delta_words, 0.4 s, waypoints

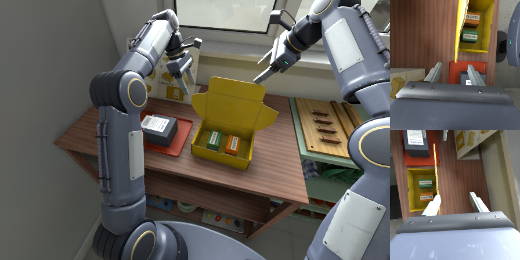R 221 281 520, -37 85 38, 33 -26 91, 72. L -24 374 567, 32 94 -15, -33 -3 -94, 64. Base. Head 18 48. Camera 598, 0 74 67, 100 0 0

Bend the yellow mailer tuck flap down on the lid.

R left 12 down 13 near 33 tipaway 0 L right 0 B500500500 E499500
